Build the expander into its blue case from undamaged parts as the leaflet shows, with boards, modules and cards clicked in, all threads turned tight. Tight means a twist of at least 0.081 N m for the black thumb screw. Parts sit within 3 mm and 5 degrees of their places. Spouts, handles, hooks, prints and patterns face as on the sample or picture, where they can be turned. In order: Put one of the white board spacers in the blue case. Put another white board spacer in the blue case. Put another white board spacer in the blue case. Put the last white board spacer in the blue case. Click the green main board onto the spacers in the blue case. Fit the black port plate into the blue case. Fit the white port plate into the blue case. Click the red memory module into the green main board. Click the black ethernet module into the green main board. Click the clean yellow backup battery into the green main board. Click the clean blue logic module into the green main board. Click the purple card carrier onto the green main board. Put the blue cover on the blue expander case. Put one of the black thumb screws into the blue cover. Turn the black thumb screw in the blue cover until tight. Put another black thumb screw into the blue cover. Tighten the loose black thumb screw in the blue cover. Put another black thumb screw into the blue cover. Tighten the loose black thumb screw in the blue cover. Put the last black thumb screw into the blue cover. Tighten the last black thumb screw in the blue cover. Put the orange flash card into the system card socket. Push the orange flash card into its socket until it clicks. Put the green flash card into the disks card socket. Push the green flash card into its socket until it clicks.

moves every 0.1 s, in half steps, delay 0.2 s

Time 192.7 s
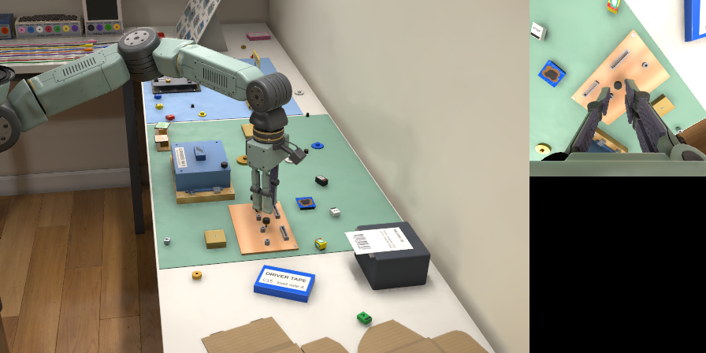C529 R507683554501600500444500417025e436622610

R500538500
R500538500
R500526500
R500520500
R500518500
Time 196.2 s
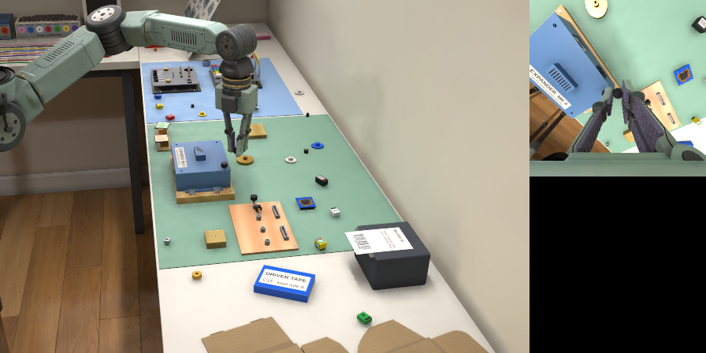C529 R487671601500600499598500478014e407618645

R468504574500408500500e446484525
R468504574500408500500e444482522
R470506573500410500500e449482519
R475504559501428502500e460486513
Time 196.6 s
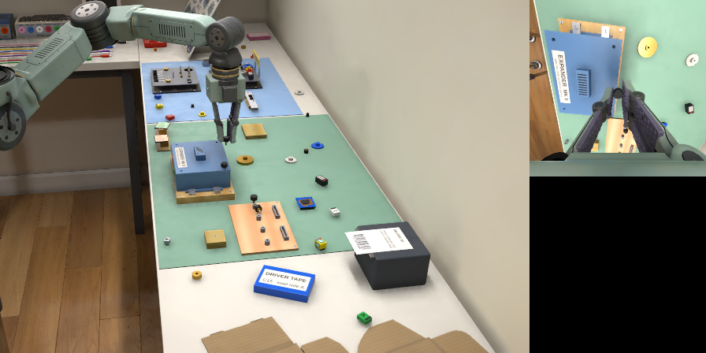C529 R480672617500600499589500546014e395616652

R483502543501448502500e472490509
R491502524500470500500e485494504
hold
hold
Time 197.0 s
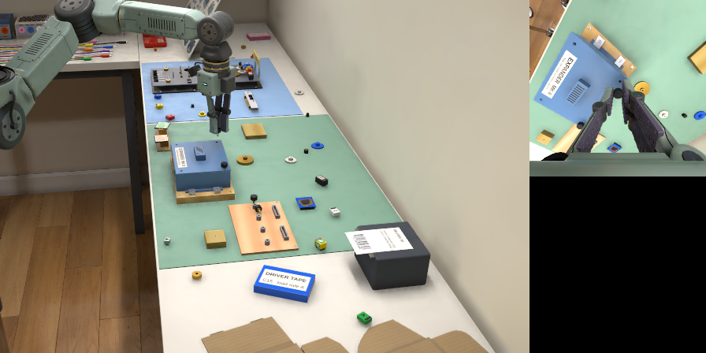C529 R475673629500600500557500582014e388614654

hold
hold
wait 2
R500508500
R500516500
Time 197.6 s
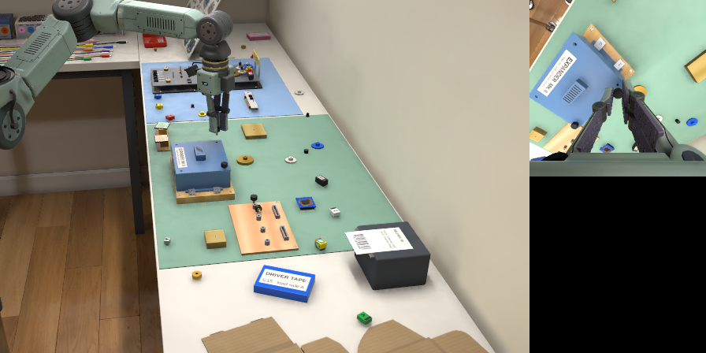C529 R475673629500600500556500583014e388614654

R500520500
R500518500501500502500
R500512500
R500504500500500500500
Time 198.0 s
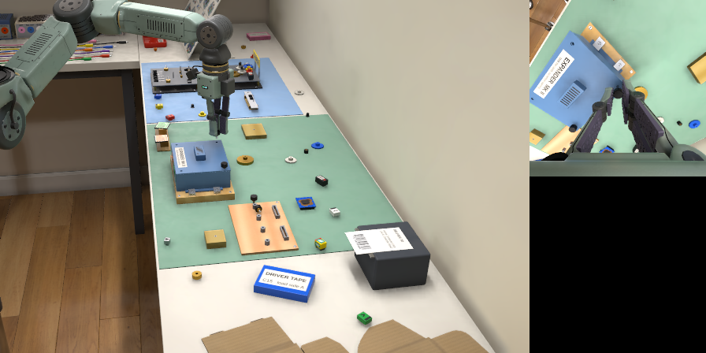C529 R475676629500600500556500583014e388615654

hold
hold
hold
R500504500
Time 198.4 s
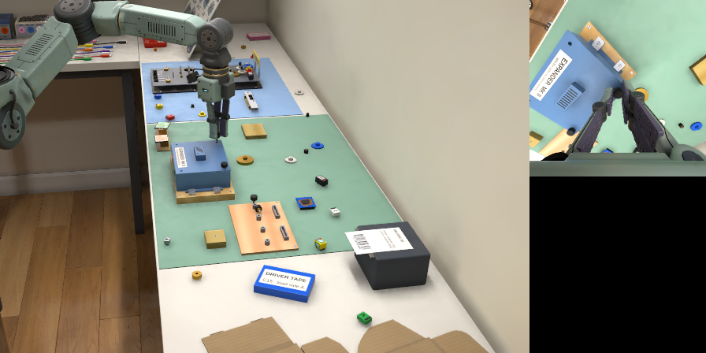C529 R475677629500600500556500583014e388615654

R500508500
R499508498
R499508498
R500508500
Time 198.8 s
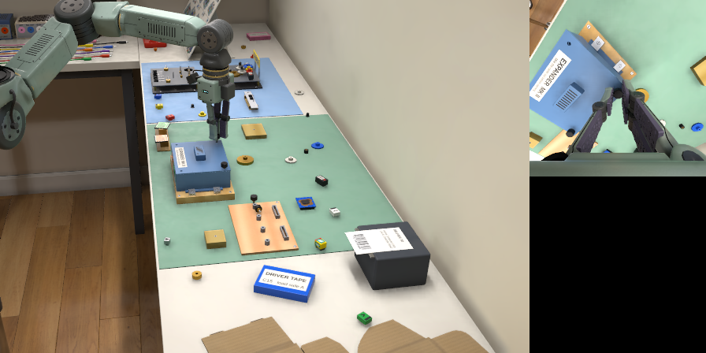C529 R475678629500600500556500583014e388616655

R500508500
hold
R500500500
hold
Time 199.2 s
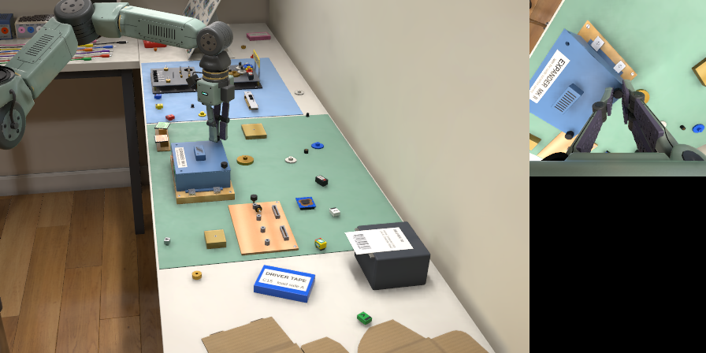C529 R475679629500600500556500583014e388616655

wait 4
R500502500498546501490
R500502500498594501500
R500502500500610500500
R500502500500610500500
R500502500500612500500
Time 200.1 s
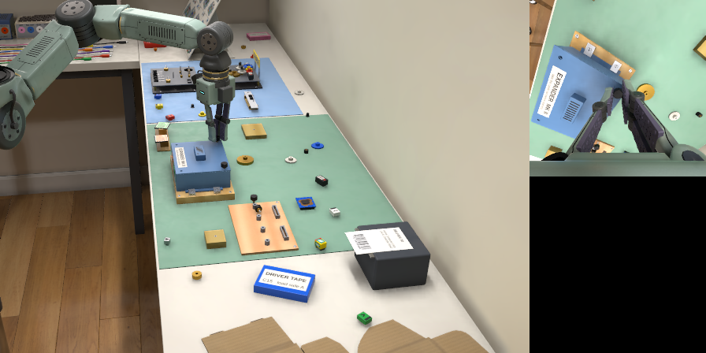C529 R475679629500600500586500551014e389620656

R500502500500612500500
R500502500500612500500
R500502500500610500500
R500502500500610500500e505528506
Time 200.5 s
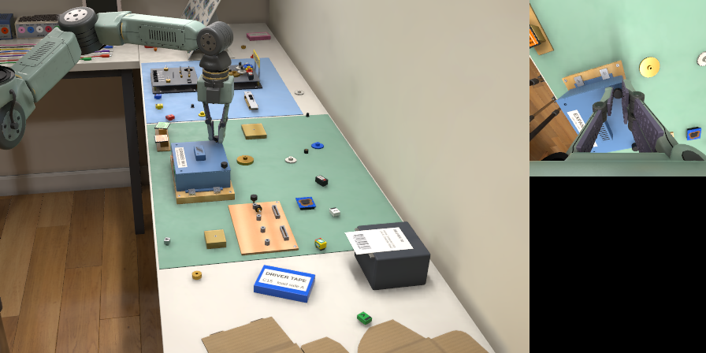C529 R475679629500600500595500470013e390625658

R500502500500610500500
R500502500500610500500
R500502500500612500500
R500502500500610500500
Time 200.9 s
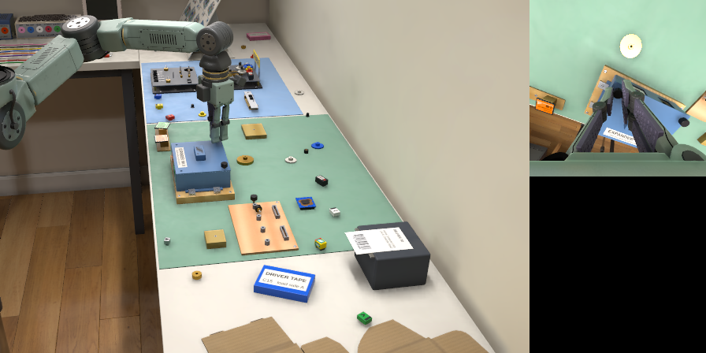C529 R475679629500600500532500405013e390630659

R500502500500612500500
R500502500500612500500
R500502500500610500500
R500502500500612500500e497492500
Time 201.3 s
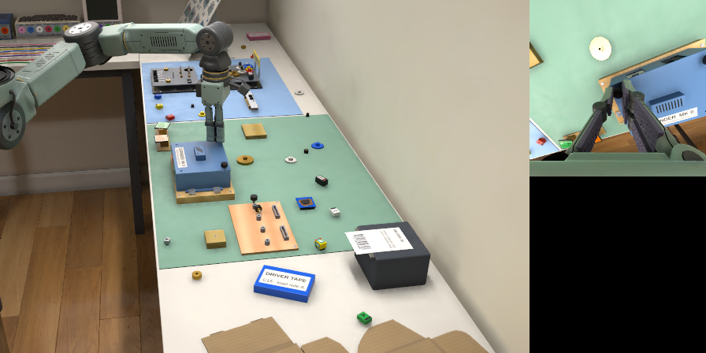C529 R475679629500600500461500408013e391634659

R500502500500612500500
R500502500500614500500
R500502500500614500500
R500502500500612500500e502498499
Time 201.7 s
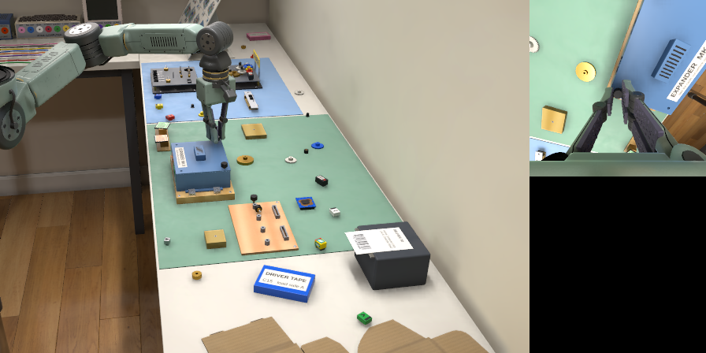C529 R475679629500600499406500467013e391634659

R500502500500610500500e494486499
R500502500500612500500
R500502500500612500500
R500502500500610500500e503508500
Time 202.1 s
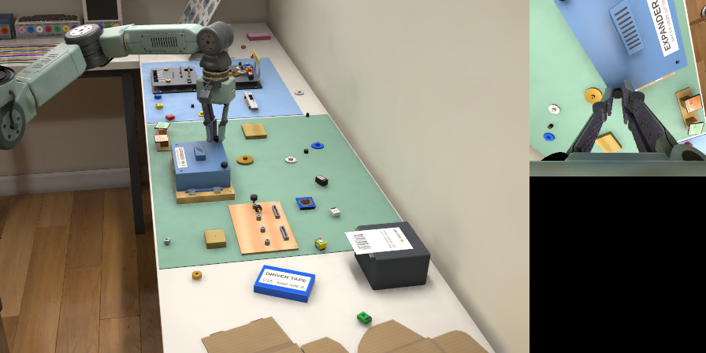C529 R475679629500600499413500549013e391634659

R500502500500612500500e494486499
R500502500500612500500
R500502500500604500500
R500502500500566500500
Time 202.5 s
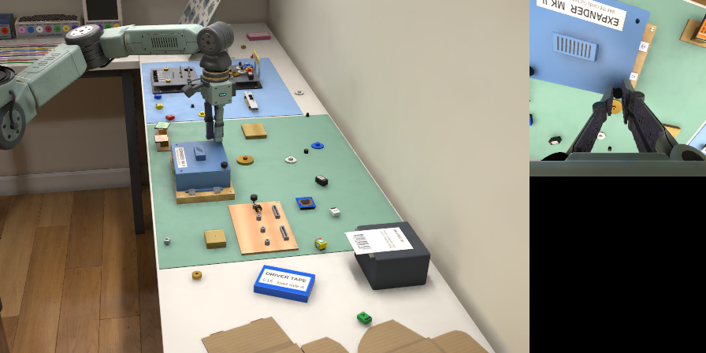C529 R475679629500600500478500597013e391633659

hold
hold
hold
R502502499500496500510
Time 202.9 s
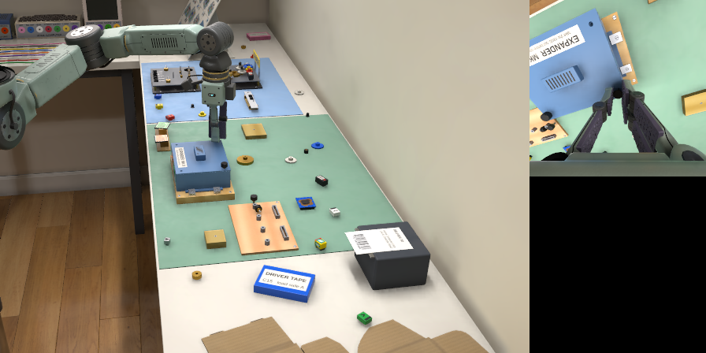C529 R475679629500600500517500599013e392635659

R502502499500484500508
R502502499499446498500
R500500500499410498500
R498498501500394500500
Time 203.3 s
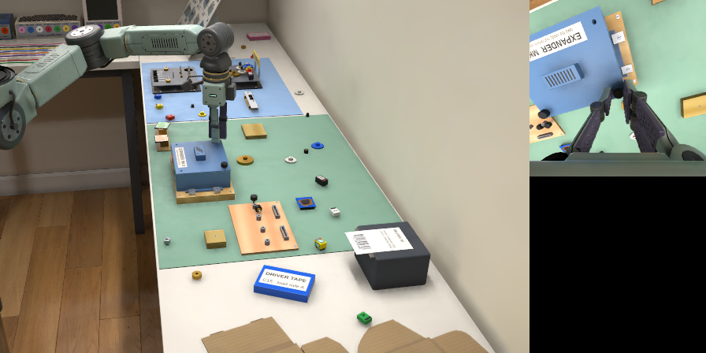C529 R475680629500600500499500600022e391634659

R501498502500390500500
R503500500500386500500
R500500500500390500500
R500500500500390500500
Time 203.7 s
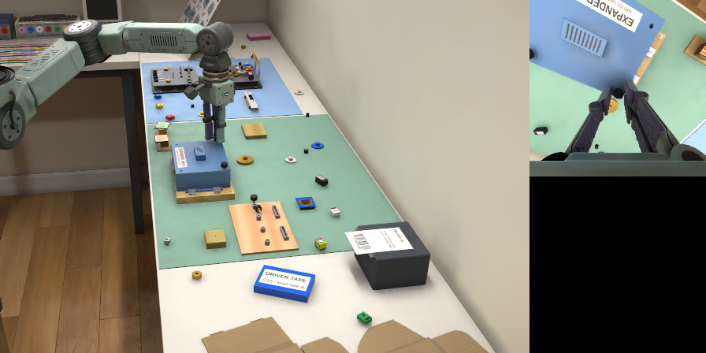C529 R475680629500600500426500567022e391630659

R500500500500388500500
R500500500500388500500e492468493
R500500500499390498500
R500498503500390500500
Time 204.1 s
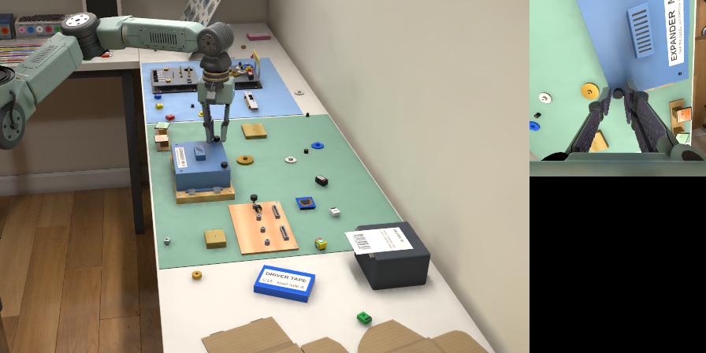C529 R475680629500600500402500480022e390625658

R500500503500390500500
R500500500500388500500e498502501
R499500498500390500500
R500502500500388500500
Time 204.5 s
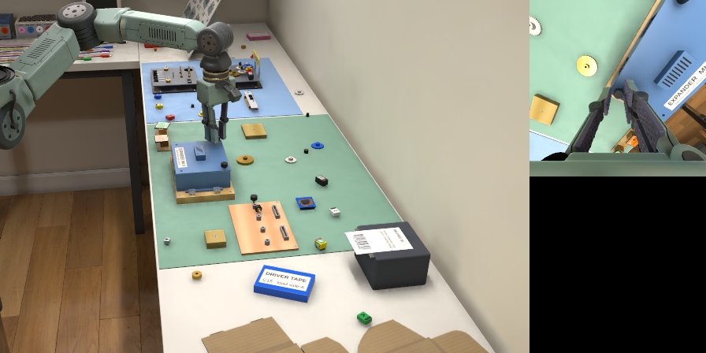C529 R475680629500600500449500414022e389621657

R500498500502388499500e500500500
R498498501502390499500
R498502501500388500500e500500500
R499500498500388500500e502510503
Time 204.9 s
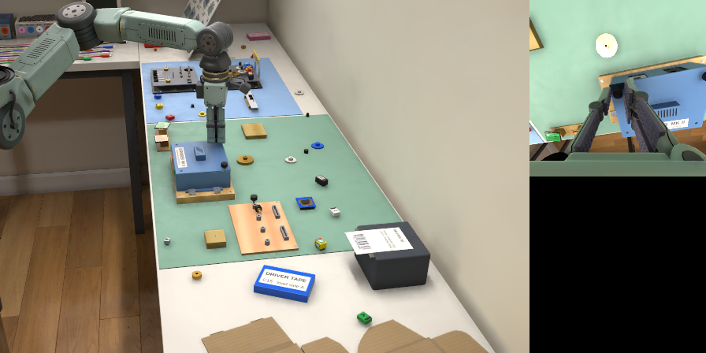C529 R475680629500600501519501402022e389620656

R500500500500390500500
R500500500500390500500e500502500
R500500500500390500500e501506502
R499502498500390500500
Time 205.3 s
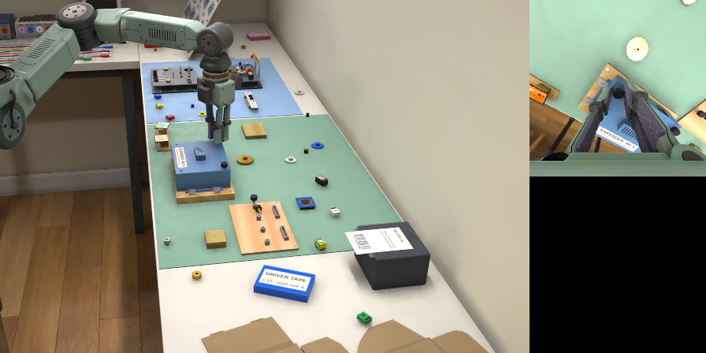C529 R475679629500600501586501449022e389621656

R500500497500388500500e500498500
R500498500500390500500e500508503
R501500502500392500500
R500500500500390500500
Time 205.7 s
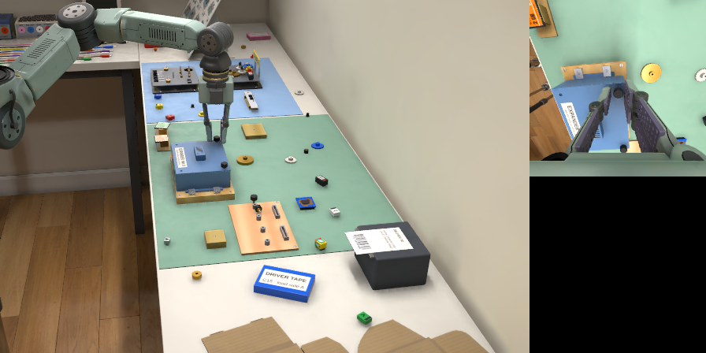C529 R475680629499600500595501530022e389621657

R499500498500396500487
R500500500500440500500
R500500500500492500500
R502500499500548500500
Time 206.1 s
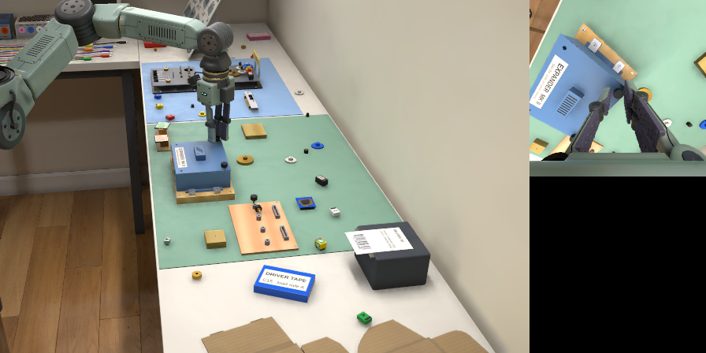C529 R475680629499600500556501583015e389616655

R500500500500590500500e504532512
R500500500500606500500
R500500500500610500500
R500500500500612500500
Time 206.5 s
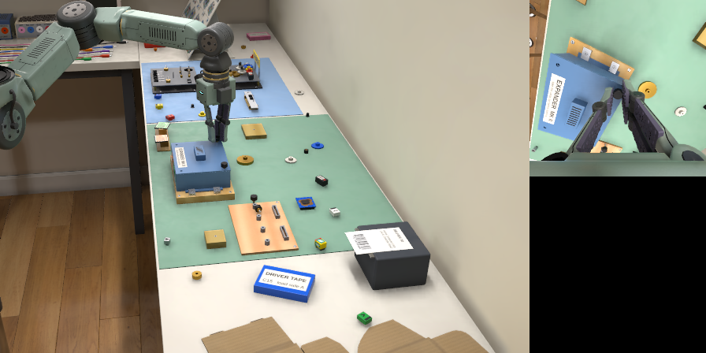C529 R475680629499600500591501542014e389621656

R500500500500610500500
R500500500500612500500
R500500500498614501500
R500500500498610501500
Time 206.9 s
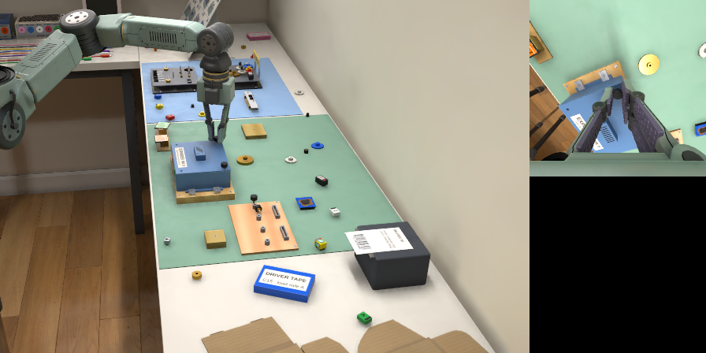C529 R475680629500600501592501460014e390626658

R500500500500610500500
R500500500500612500500
R500500500500612500500
R500500500500612500500
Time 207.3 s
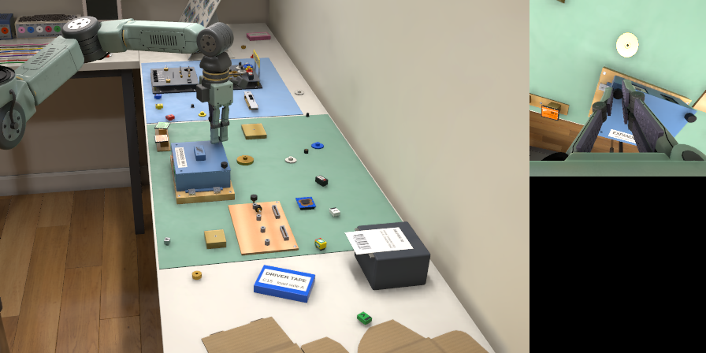C529 R475680629500600501532501405014e391630659

R500500500500612500500e505524504
R500500500500610500500
R500500500500612500500e500500500
R500500500501610502500e496486498
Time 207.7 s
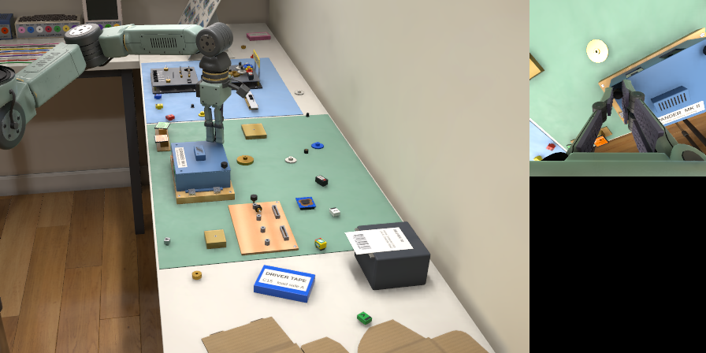C529 R475680629501600500442501418014e391635660

R500500500501612502500
R500500500500610500500
R500500500500612500500
R500500500501610502500e499490498
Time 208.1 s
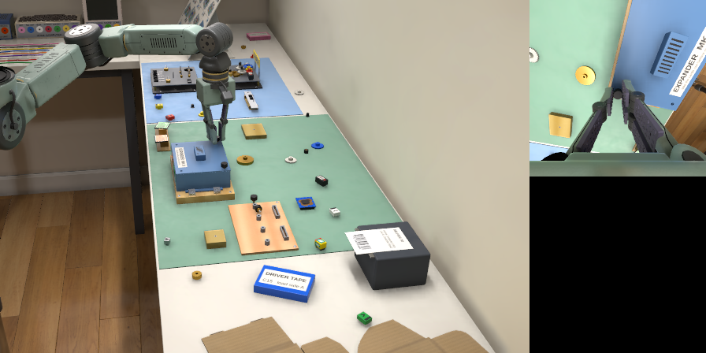C529 R475680629501600500401501489014e391635660

R500500500501610502500
R500500500500610500500e500500500
R500500500500612500500
R500500500500610500500
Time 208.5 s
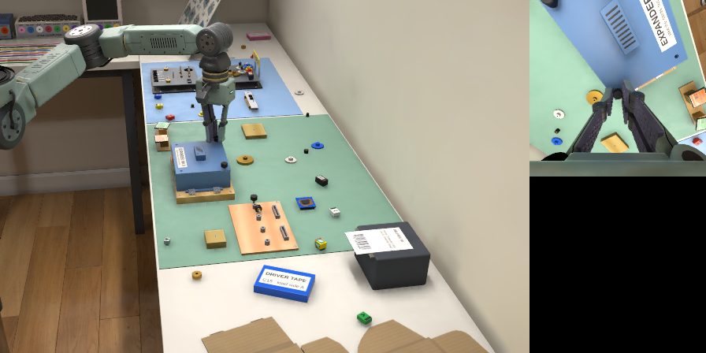C529 R475680629500600499419501558014e391634660

R500500500500612500500e500486497
R502500499500612500500
R500500500500604500500
R502500499500564500500
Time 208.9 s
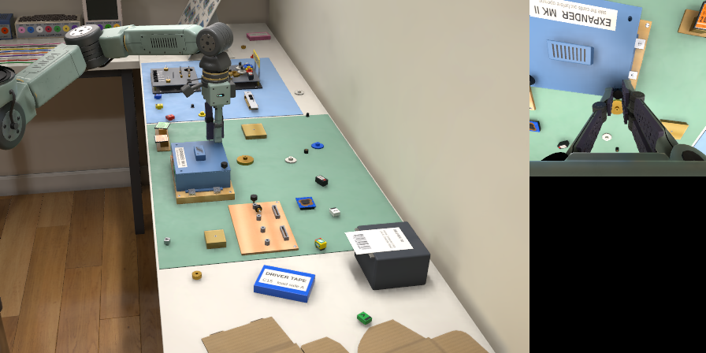C529 R475680629500600499488501599014e391634659

hold
R502500499500504500500
hold
hold
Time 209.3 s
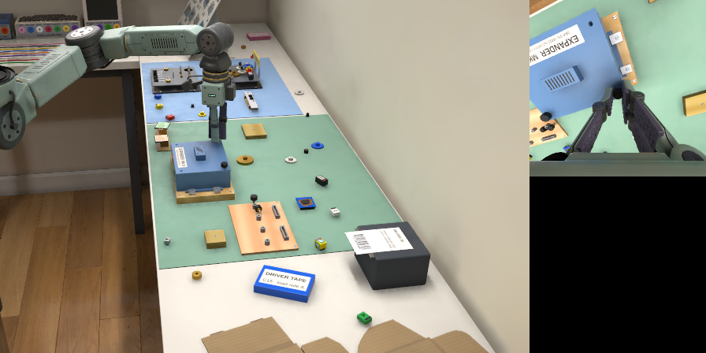C529 R475680629499600499517501599014e392635659

R502500499500494500510
R502500499500484500508
R500500500502448499500
R500500500502410499500
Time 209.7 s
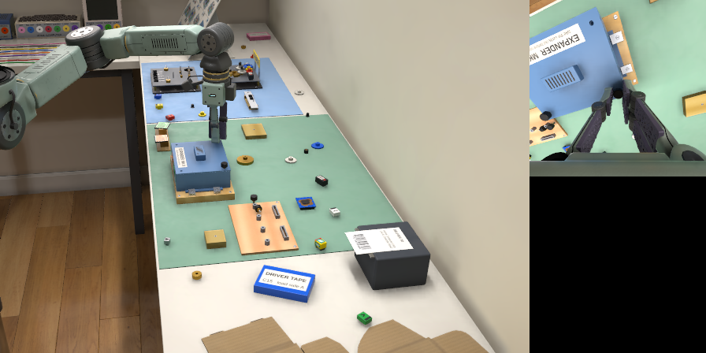C529 R475680629499600499512501599022e392635659

R500500500500394500500
R500500500500390500500
R501500502499390498500
R501498502499388498500
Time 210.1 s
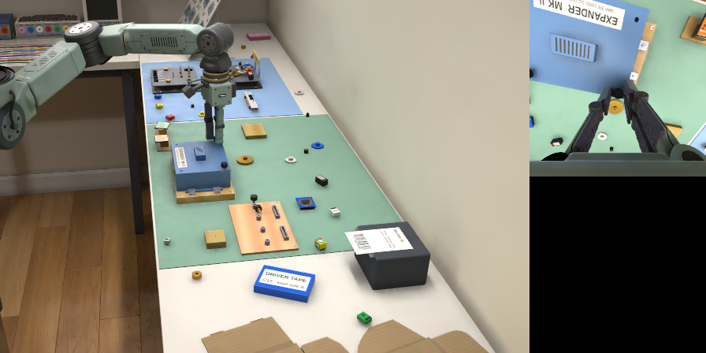C529 R475680629500600500442500581022e391631659

R500500500500390500500
R500500500500388500500
R500500500500390500500
R500500500500388500500
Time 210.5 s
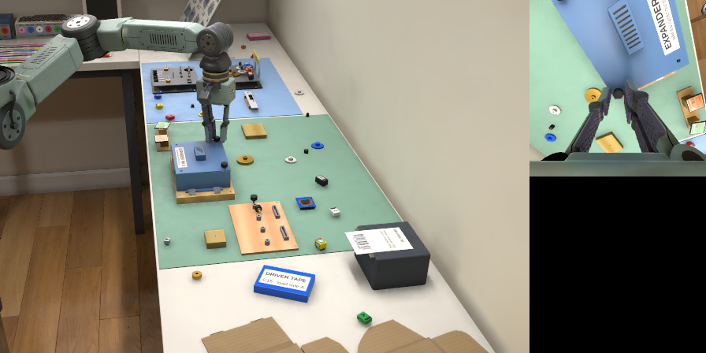C529 R475680629500600500400500500022e390627658

R498500501500390500500e494468492
R500500500499388498500
R500498500500390500500e498490497
R498498501500390500500e501506502
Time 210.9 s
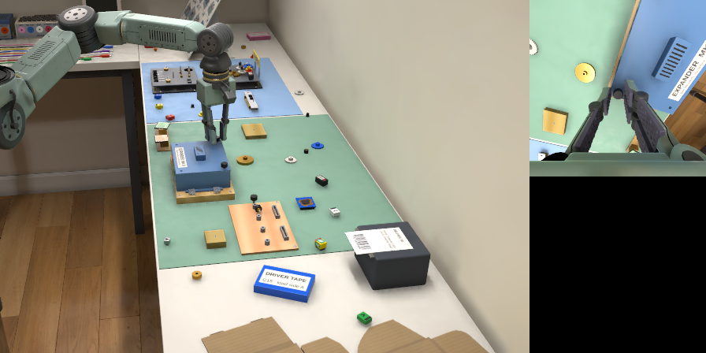C529 R475680629501600500425500433022e389621657

R498500501500390500500
R500500500500390500500e500502500
R500500500500388500500
R500502500500388500500e498490497
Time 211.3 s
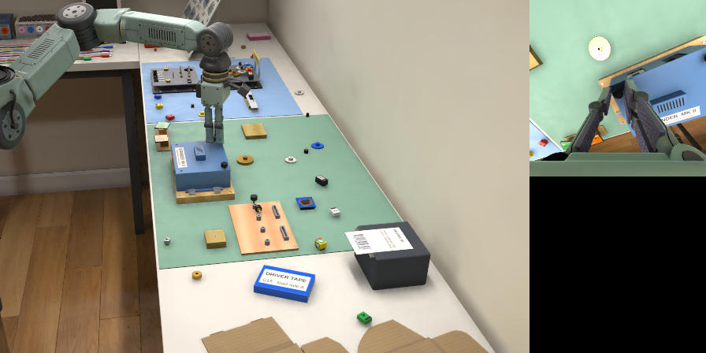C529 R475679629500600500499500400022e389621657

R500498500502388499500e500504503
R499500498500388500500
R500502500500390500500e499496498
R500500500500388500500e501508502
